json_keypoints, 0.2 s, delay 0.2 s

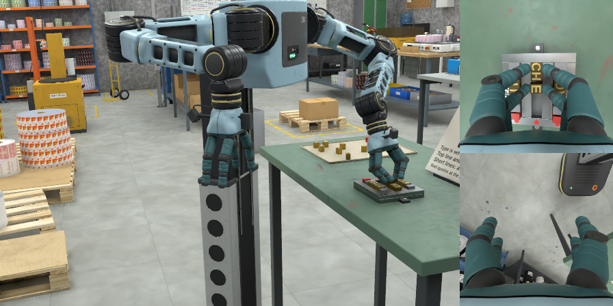R 151 -482 1070, 0 0 -100, 0 100 0, 112, tips 19 -66 131, 19 66 131, -19 66 131, -19 -66 131. L 375 80 916, 37 -24 -90, -73 -67 -12, 15, tips 19 15 131, 19 -16 131, -19 -17 131, -19 16 131. Base. Camera 627 -1361 1369, -46 85 -25, 88 46 -4
{"right": {"points": [151.3, -481.9, 1190.4, 151.1, -547.7, 1070.4, 151.1, -416.0, 1070.4], "thumb": [18.6, -65.9, 131.1], "index": [18.6, 65.8, 131.2], "middle": [-18.6, 65.7, 131.2], "ring": [-18.6, -65.8, 131.2]}, "left": {"points": [331.0, 108.7, 1023.8, 362.2, 68.2, 913.8, 387.7, 91.6, 918.0], "thumb": [18.5, 15.2, 131.2], "index": [18.6, -15.9, 130.7], "middle": [-18.6, -16.5, 131.2], "ring": [-18.6, 16.1, 131.1]}, "base": [0.0, 0.0, 0.000]}

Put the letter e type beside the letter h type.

{"right": {"points": [151.1, -481.8, 1190.4, 151.0, -547.8, 1070.5, 151.0, -416.1, 1070.3], "thumb": [18.6, -65.8, 131.2], "index": [18.6, 65.7, 131.2], "ring": [-18.6, -65.7, 131.2]}, "left": {"points": [338.7, 111.3, 1018.7, 363.6, 66.1, 908.9, 389.8, 90.0, 910.7], "thumb": [18.5, 15.6, 131.5], "index": [18.6, -15.4, 131.0], "middle": [-18.6, -5.0, 127.2], "ring": [-18.6, 5.4, 127.4]}, "base": [-0.1, -0.1, 0.000]}
